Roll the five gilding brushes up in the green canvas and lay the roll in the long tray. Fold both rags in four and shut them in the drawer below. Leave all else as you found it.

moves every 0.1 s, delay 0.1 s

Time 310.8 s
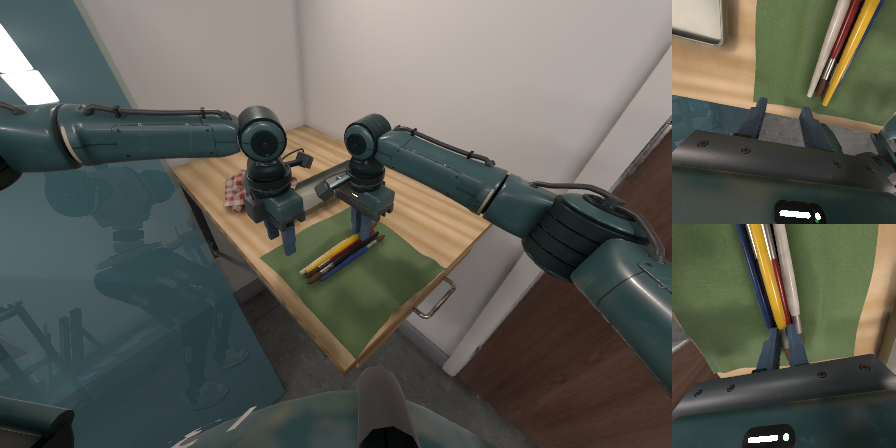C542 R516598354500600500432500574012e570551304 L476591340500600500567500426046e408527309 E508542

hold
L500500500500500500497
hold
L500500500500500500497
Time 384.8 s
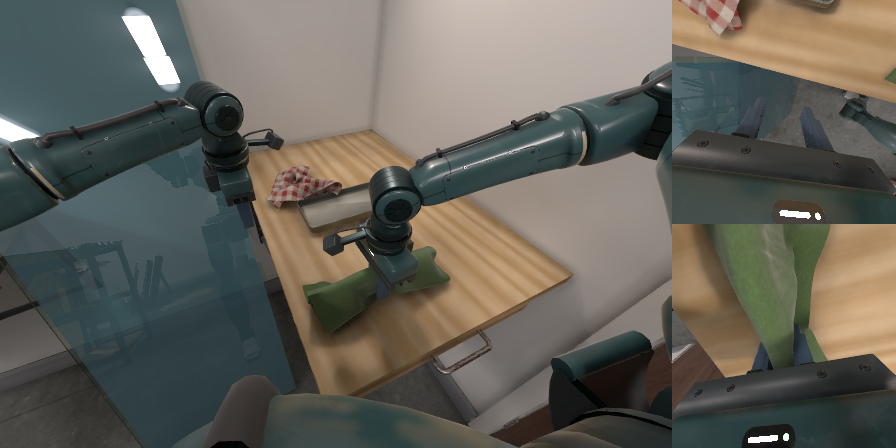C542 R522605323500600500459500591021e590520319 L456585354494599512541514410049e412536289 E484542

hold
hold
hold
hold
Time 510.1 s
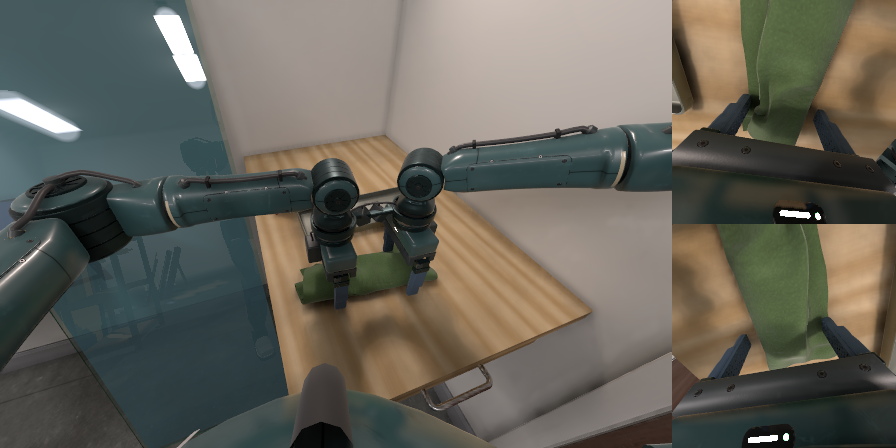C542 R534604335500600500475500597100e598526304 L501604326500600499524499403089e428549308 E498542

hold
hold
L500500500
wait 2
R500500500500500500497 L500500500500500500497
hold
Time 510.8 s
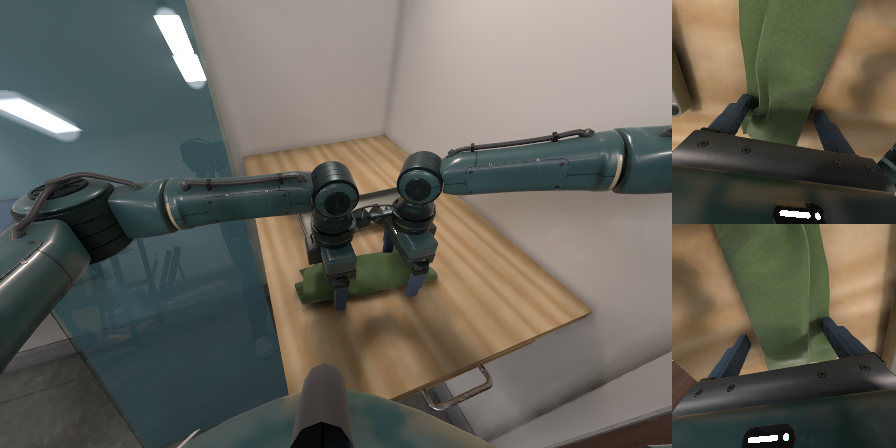C542 R534605334500600500475500597099e598527304 L501605326500600499524499403089e428549308 E498542

R500500500500500500497 L500500500500500500497
L500500500500500500497
R500500500500500500497 L500500500500500500497
L500500500500500500497
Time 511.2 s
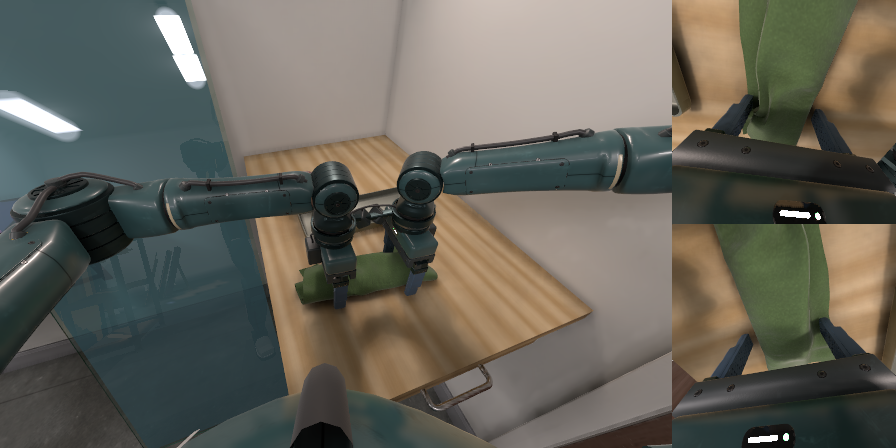C542 R534605334500600500475500597094e598527304 L501605326500600499524499403083e428549308 E498542

R500500500500500500497 L500500500500500500497
L500500500500500500497
R500500500500500500497 L500500500500500500497
L500500500500500500497
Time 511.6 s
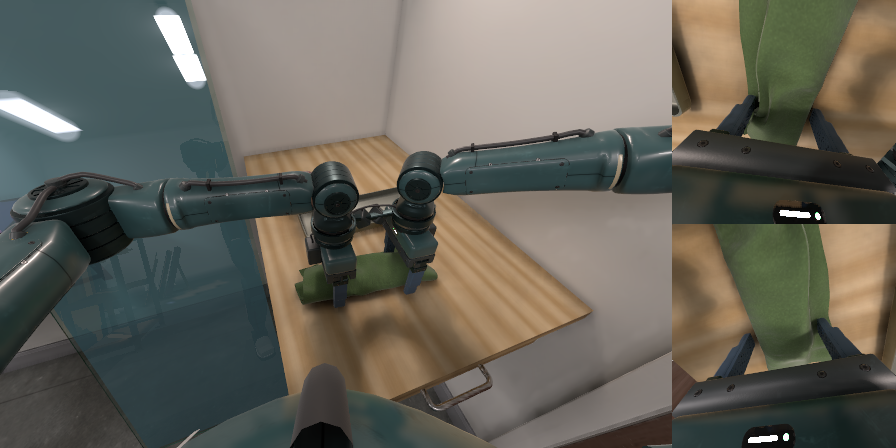C542 R534605334500600500475500597088e598527304 L501605326500600499525499403077e428549308 E498542

R500500500500500500497 L500500500500500500497
L500500500500500500497
R500500500500500500497 L500500500500500499497
L500500500500500499497
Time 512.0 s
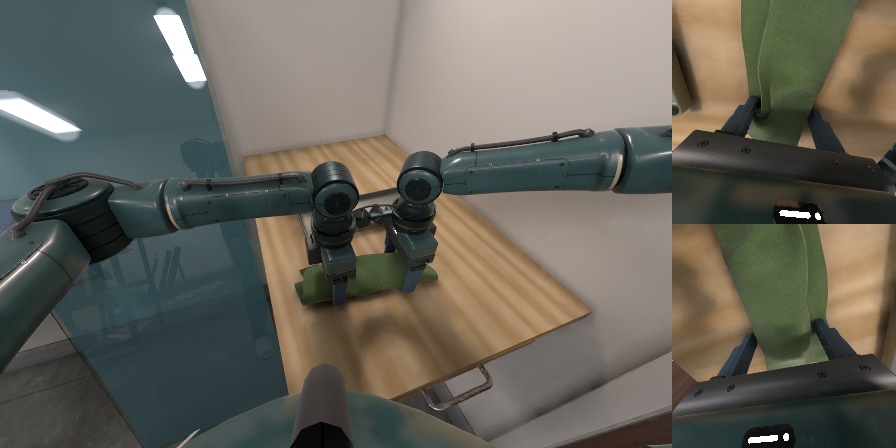C542 R534605334500600500475500597079e598527304 L501605326500600499525499403069e428549308 E498542

R500500500500500500497 L500500500500500500497
L500500500500500501497
R500500500500500500497 L500500500500500500497
L500500500500500500497
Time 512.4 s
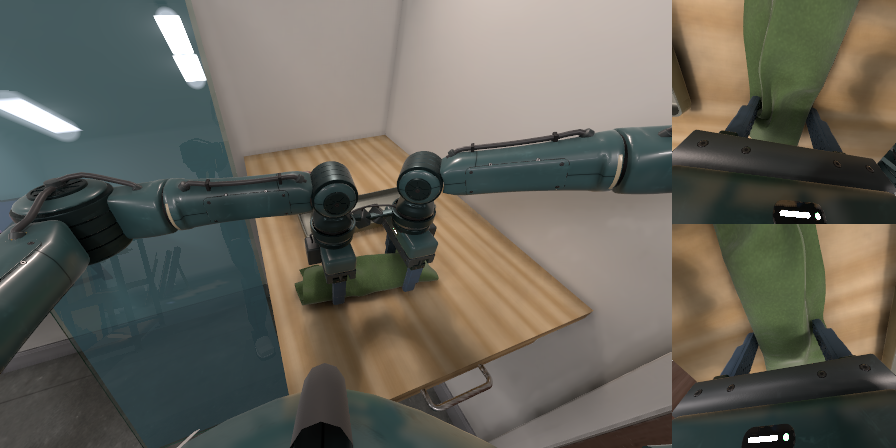C542 R534605335500600500475500597073e598527304 L501605326500600499525499403063e428549308 E498542

R500500500500500500497 L500500500500500500497
L500500500500500500497
R500500500500500500497 L500500500500500500497
L500500500500500500497
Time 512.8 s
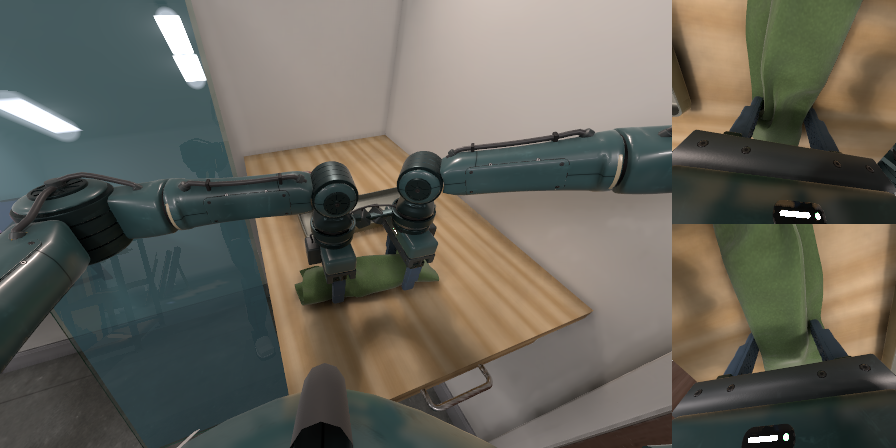C542 R534605335500600500475500597067e598527304 L501605326500600499525499403057e428549308 E498542

R500500500500500500497 L500500500500500500497
L500500500500500500497
R500500500500500500497 L500500500500500500497
L500500500500500500497
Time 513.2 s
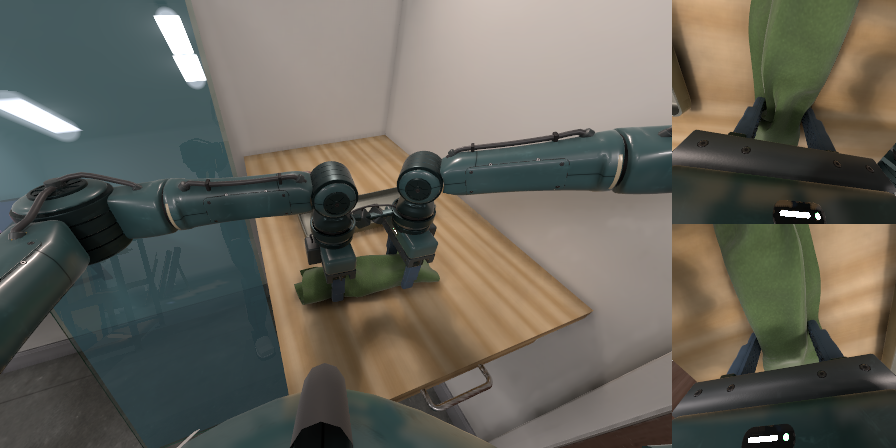C542 R533605335500600500475499597062e598527304 L501605326500600499524499403051e428549308 E498542

R500500500500500500497 L500500500500500500497
L500500500500500500497
R500500500500500500497 L500500500500500500497
L500500500500500500497
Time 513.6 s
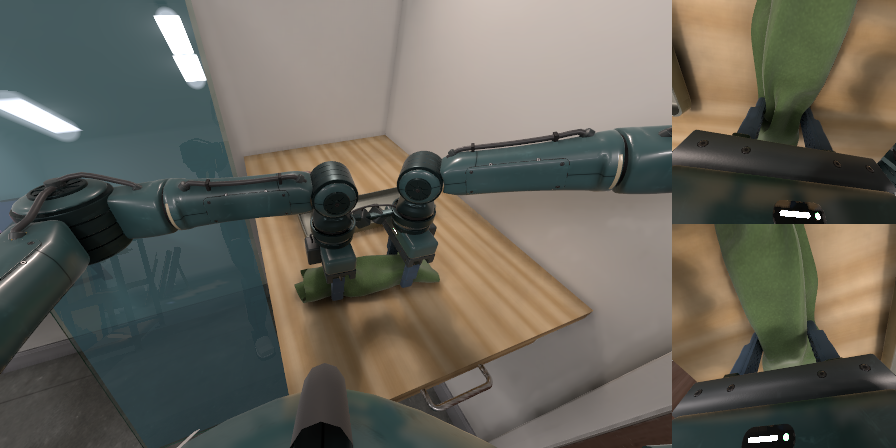C542 R533605335500600501475499597059e598527304 L501605326500600499524499403047e428549308 E498542

R500500500500500500497 L500500500500500500497
L500501500500500500497
R500500500500501500497 L500501500500500500497
L500500500500500500497
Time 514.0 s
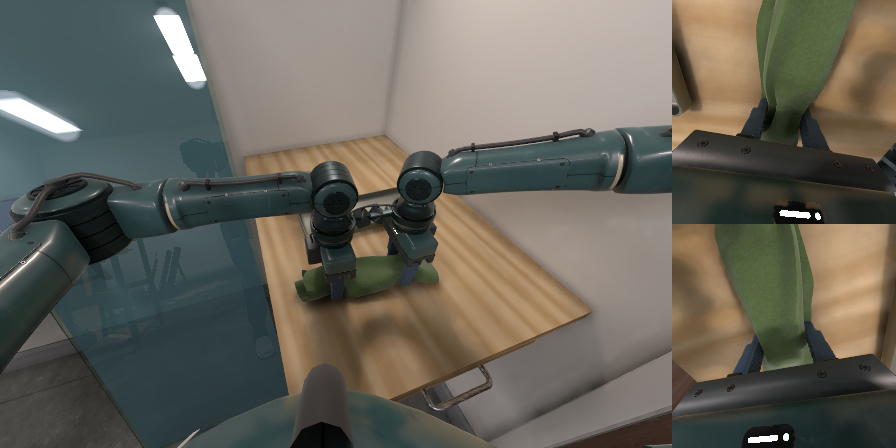C542 R534605335500600501475499597051e598527304 L501605326500600499524499403041e428549308 E498542

R500501500500500500497 L500500500500500500497
L500500500500500500497
R500500500500500500497 L500500500500500500497
L500500500500500500497
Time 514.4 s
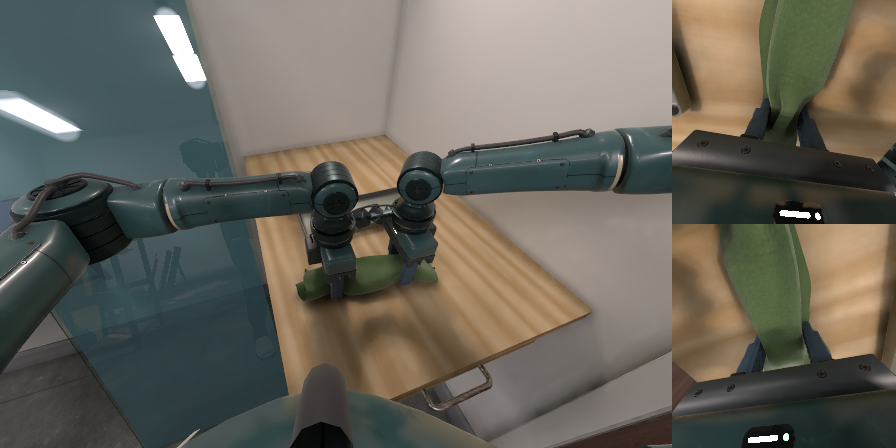C542 R534605335500600501475499597045e598527304 L501605326500600499524499403035e428549308 E498542

R500500500500500500497 L500500500500500500497
L500500500500500500497
R500500500500500500497 L500500500500500500497
L500500500500500500497
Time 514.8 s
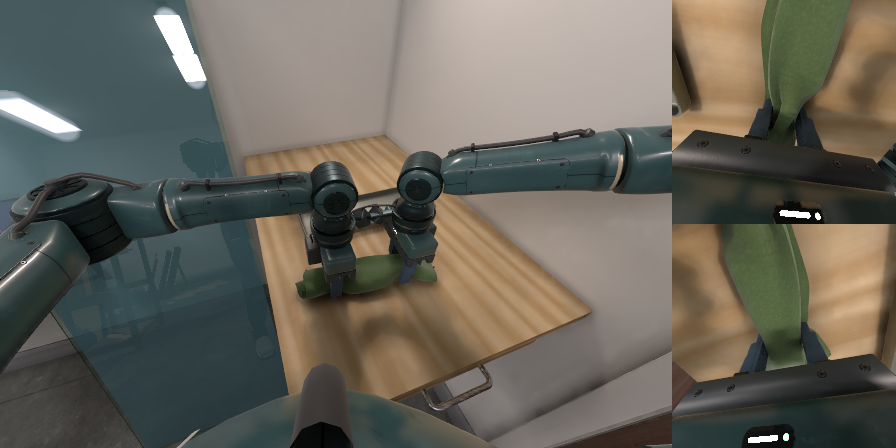C542 R534605334500600501475499597039e598527304 L501605326500600499524499403030e428549308 E498542

R500500500500500500497
L500500500500500500497
R500500501500500500497
hold
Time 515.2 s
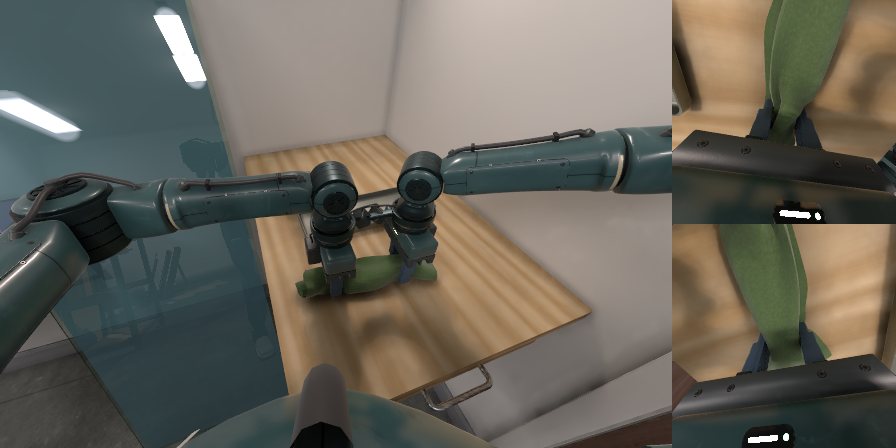C542 R534605334500600501475500597037e598527304 L501605326500600500525500403030e428549308 E498542

hold
hold
R500500500500500500497
hold
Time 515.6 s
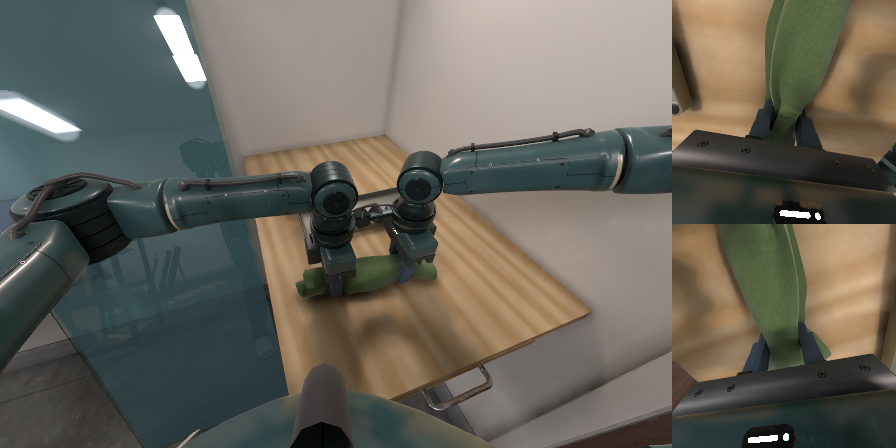C542 R534605335500600501475499597034e598527304 L501605326500600500525499403027e428549308 E498542

R500501499500500500497 L501501499500500500497
hold
R500500500500501500497 L500500500500500500497
L500500500500500500497
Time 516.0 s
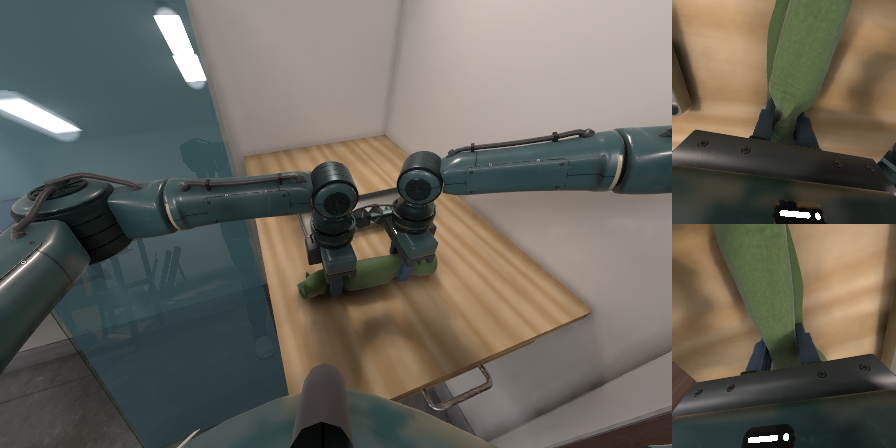C542 R533605335500600501475499597030e598527304 L501605326500600500525499403024e428549308 E498542

R500500500500500500497
L500501500500500500497
R500500500500500500497
L500500500500500500497
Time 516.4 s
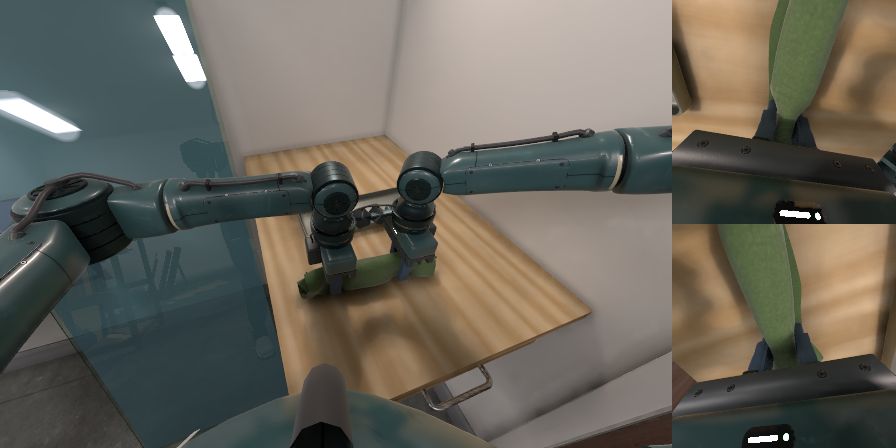C542 R534605335500600501475499597026e598527304 L501605326500600500525500403020e428549308 E498542

R500500500500500500497
L500501500500500500497
R500501500500500500497 L500501500500500500497
hold
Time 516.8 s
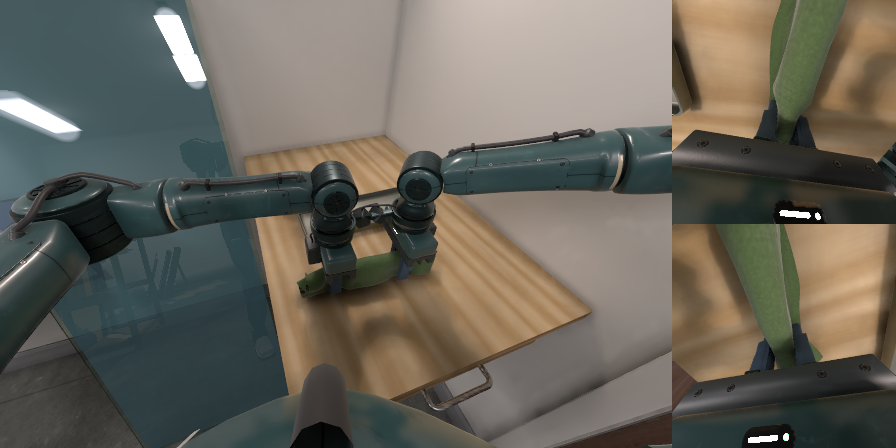C542 R534605335500600501475499597023e598527304 L501604326500600500525500403018e428549308 E498542

R500501500500500500497
L500502500
R500500500500500500497
hold
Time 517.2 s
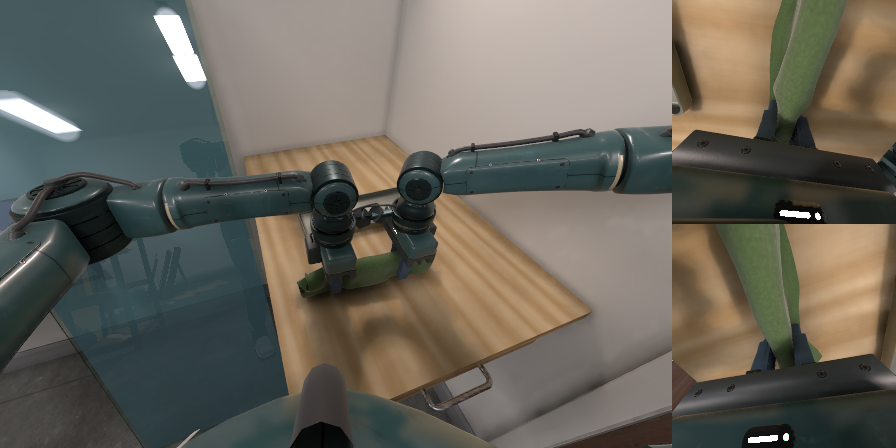C542 R534605335500600501475499597022e598527304 L501604326500600500525500403018e428549308 E498542

R500501500
L500501500
R500498500499500500500 L500499500
R500495501 L500497501
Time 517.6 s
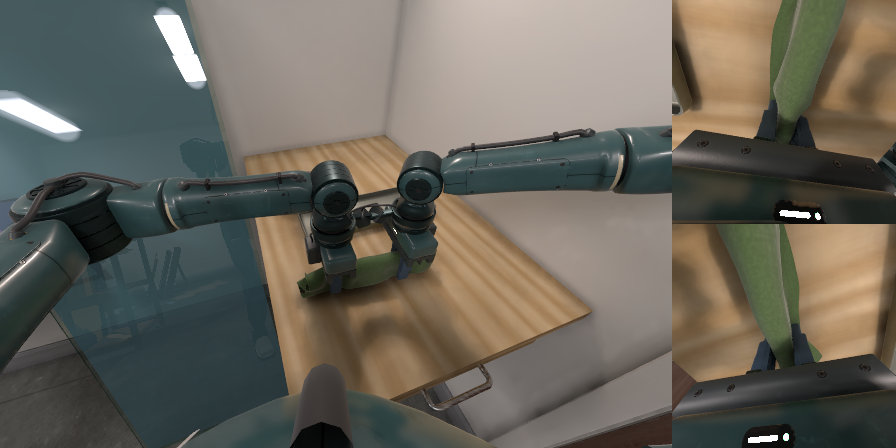C542 R534604335500600500475500597022e598527304 L501604326500600500525500403018e428549308 E498542

R500491503 L501493501500499500500
R500489504500499500497 L501490502500499500497e501492501
R501489507499499500497 L502490505500498500497e504490502
R502490509499499500500 L503491508e506494502
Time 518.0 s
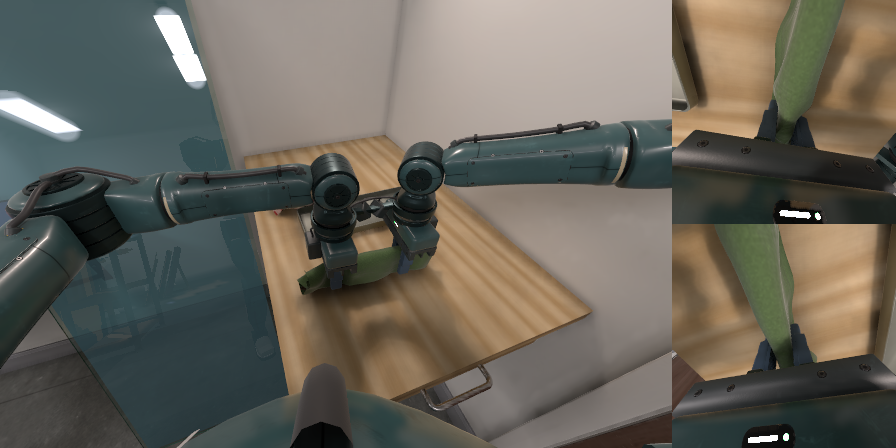C542 R534601336500600499474501597019e598525304 L501601327500600500526500403017e429546309 E498542

R502492511500499500497 L503493509500499500500e507496502
R502492512501498500500 L503493510500499500500
R502494512 L504495510500498500500
R503496512500499501500 L504496510500498500500
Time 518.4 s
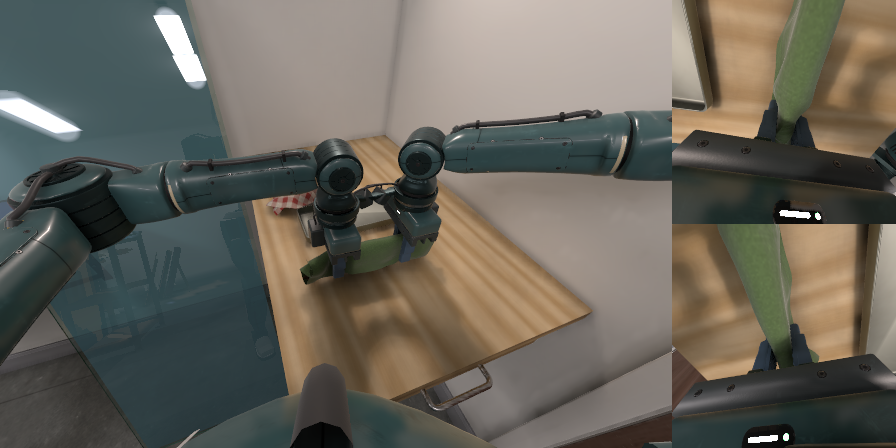C542 R535597341501600500472500596019e597524304 L503598331500600499528499404017e431545309 E498542

R503498513500499501500e496498502 L504497511500498500500
R503498514500499500497 L504498512
R503498514500499500500 L504499512500498500500
R503499513500499500500 L504499511500498500497
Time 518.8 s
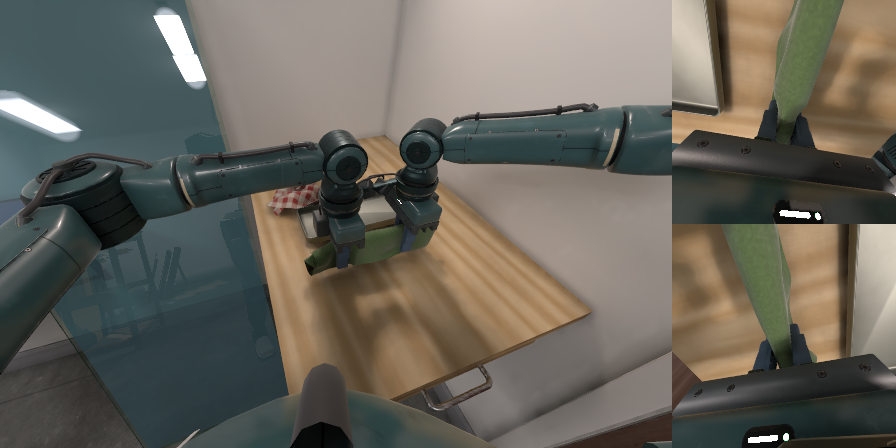C542 R536597347500600500470500595018e596524305 L504597336500600499531499405017e434544310 E498542

R503498513500499500497 L504498511501498500500
R502498512500498500500 L503498511
R502498510 L503498509500499500500
R501499508500500500497 L502499507500499500500
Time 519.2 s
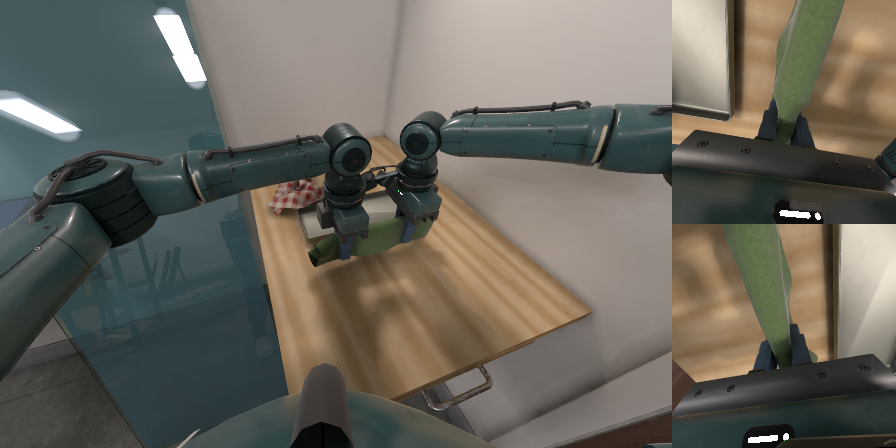C542 R537596351500600500467500594018e595525306 L505597340500600500532500405017e436544310 E498542

hold
R500500501500500500500
hold
hold
hold
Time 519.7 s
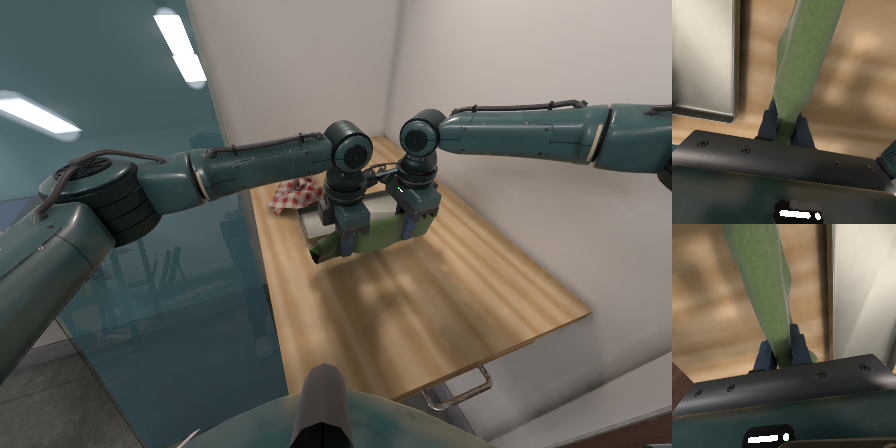C542 R537596353500600500467501594018e594525306 L506596341500600500533500406017e438544310 E498542

hold
hold
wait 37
R500499503 L501499503
R501498507 L501498507
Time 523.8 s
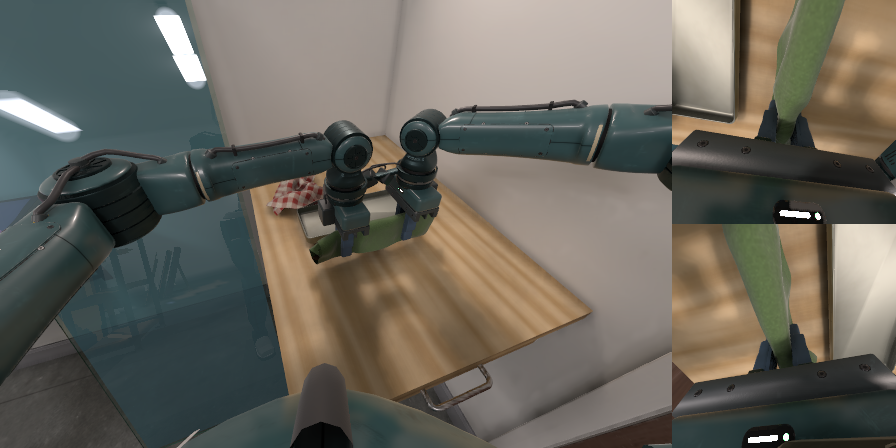C542 R538596353500600500467500594018e594525307 L506596342500600500533500406017e438544310 E498542

R501498511 L502497511
R501497513 L502496513
R501496515 L502496515
R501496515 L502496515501499500500
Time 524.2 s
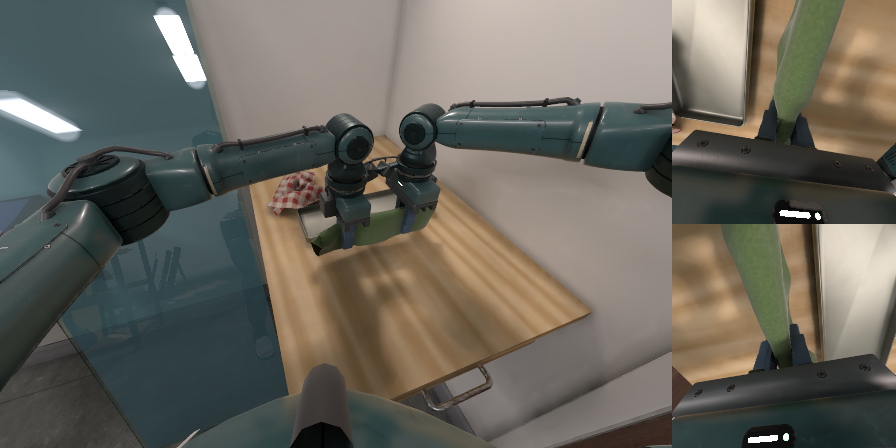C542 R538595358500600499467501594018e591526308 L506595347500600499533499406017e441543311 E498542

R501497515 L502496515
R501497514 L502496515
R500498515 L501498515500500500500
R500499515499500500500e487501505 L500499515499500500500
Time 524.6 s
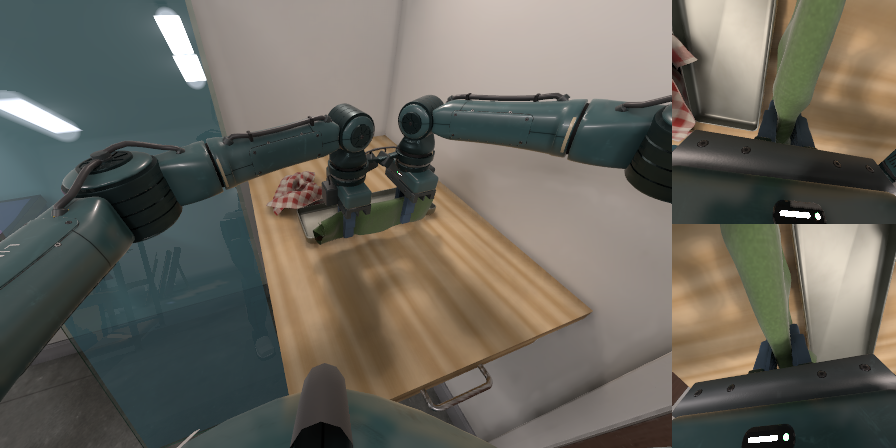C542 R539594365500600499467501594018e587527310 L507594354500600500534500406017e445542311 E498542

R499500515e486501505 L499500515
R499499515499501500500e485501505 L499500515499500499500
R499500515499501499500 L499500515
R499500515499500499500 L500500515499500500500
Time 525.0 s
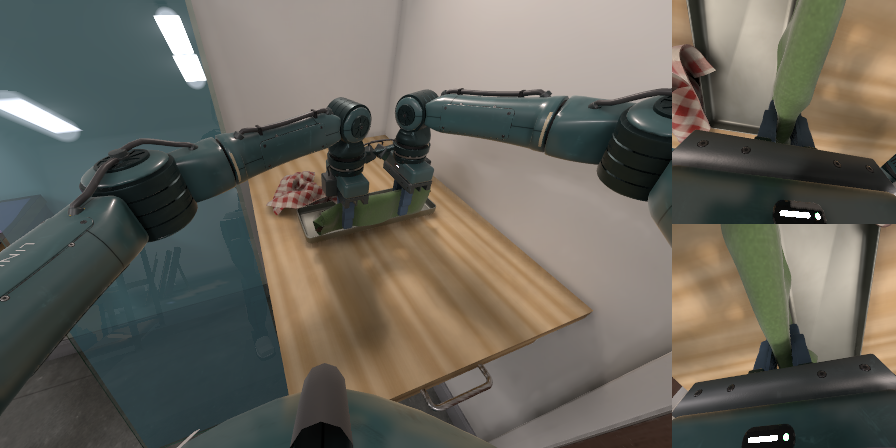C542 R538593370500600498467502594018e583527311 L507593359501600498533498406017e449541311 E498542

R498501514498500500500 L499501515499500500500
R498502514498500500500 L499502514498500499500
R496504513498500499500 L497504513498499499500
R496507512498501499500 L497507512498499499500
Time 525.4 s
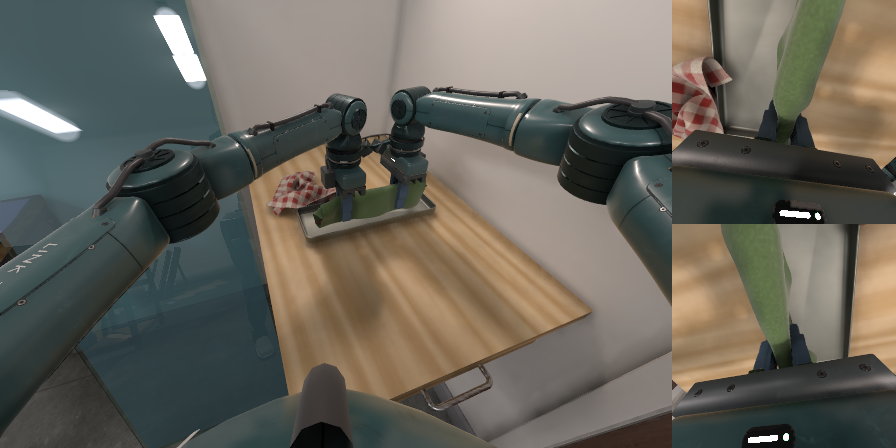C542 R537594377501600495467505594018e572531314 L506594366502600495533494406017e458541310 E498542

R497511507498501499500 L498511508
R499514503499500499497 L499514504499500500500
R500515501 L500515501
R500515501 L500515501
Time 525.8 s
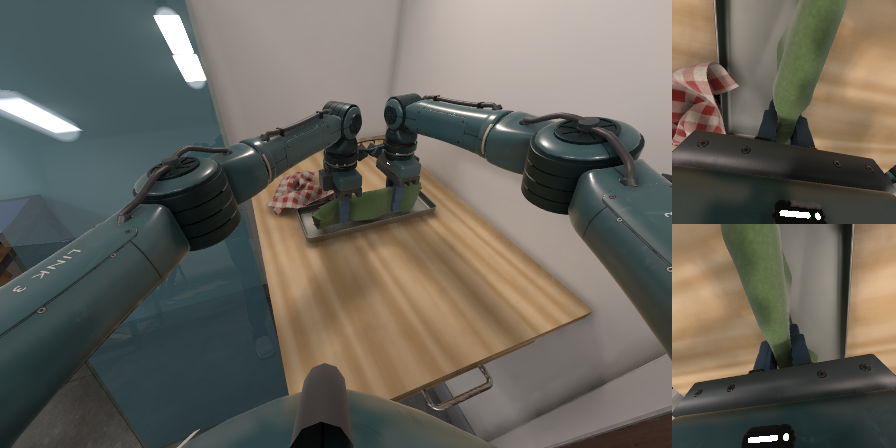C542 R537600379503600493467508594018e566536315 L505600368502600493534492406017e463543309 E498542

R499512501 L500512501
R499508501 L499508501
L500505501
R500505500
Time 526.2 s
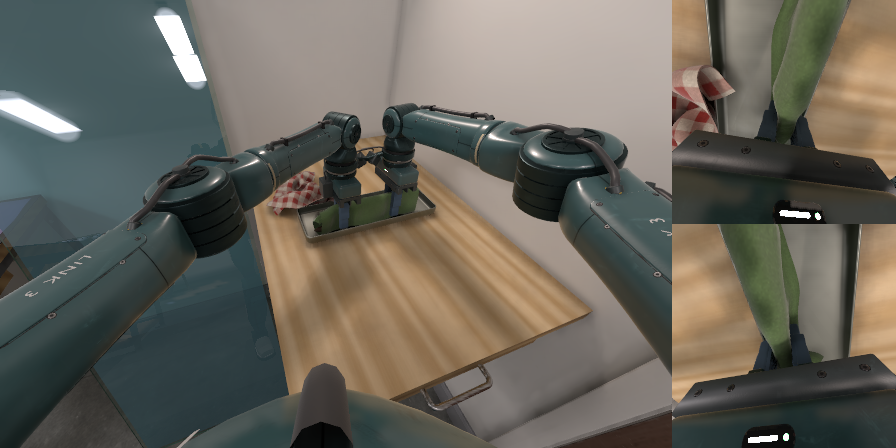C542 R537602380503600493467507594018e565538316 L505603369502600493534493406017e465545308 E498542

hold
R500505500499500500500 L500503500
hold
hold
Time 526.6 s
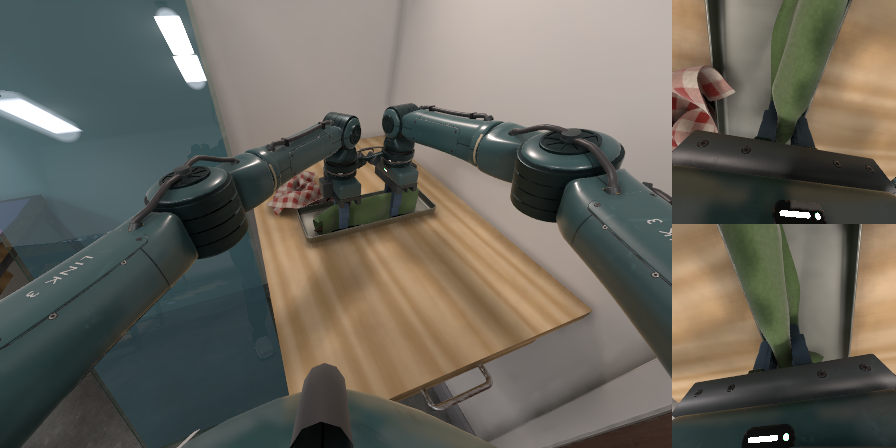C542 R537602380503600492467508594018e565538316 L505603369502600493533493406017e464545309 E498542

hold
hold
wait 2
R500506501500500500510 L500504500499500499503
R500506501500500500505 L500504501498500499506
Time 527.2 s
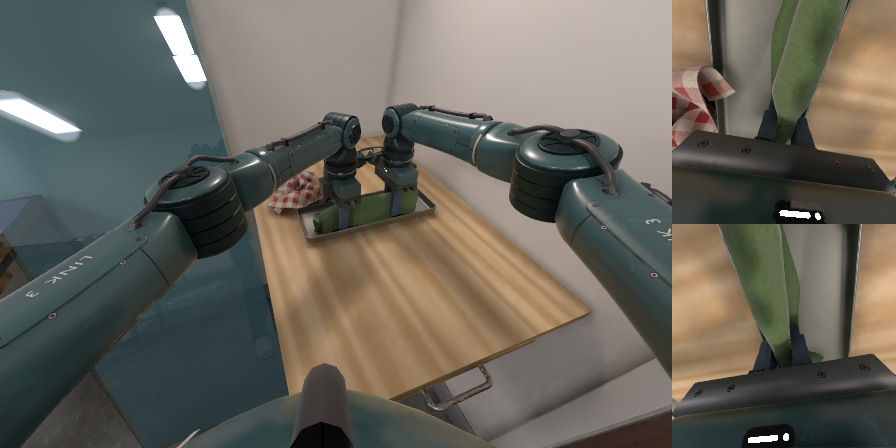C542 R536603380503600493467508594022e564538316 L505603368503600493533493406020e464545308 E498542

R500505501 L499502501499500500500
R500500501501500500504 L500499501500500501504
L499500502501500501500
R500501502501500501504 L500501502501500500504
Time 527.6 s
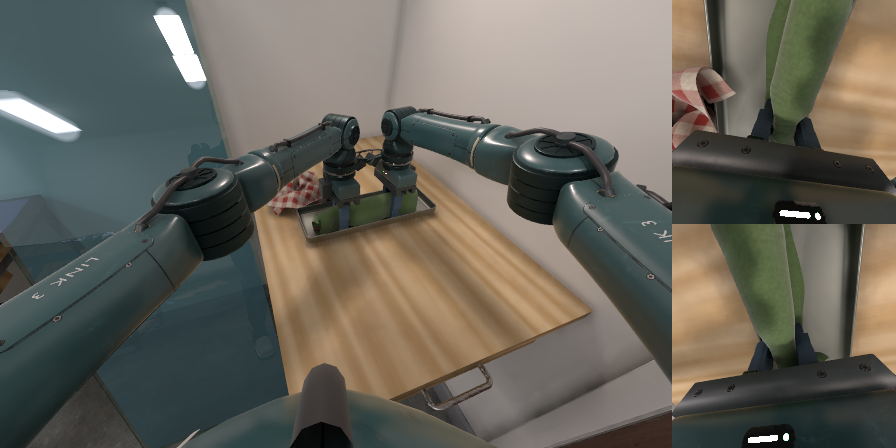C542 R536604380503600493467508594027e564539316 L505604369503600492533492406027e467545308 E498542

R500501503502501501500 L499501503502500500500
R499501504502500501505 L499501503502500500505
R499501504 L499501503
R499501503501500500505 L499501503501500501505
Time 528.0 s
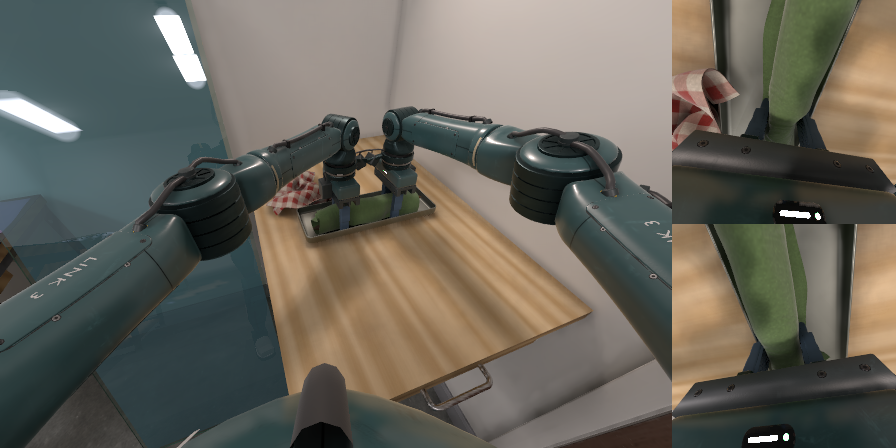C542 R536604381501600495467505594036e564539316 L504604370502600495533494406036e466545308 E498542

R498501503 L499501504501500501500
R499502504501500500505 L499501504501500501505
R498502504501500501500 L498501504501500500500
R499502503501500501505 L498501504502500500505
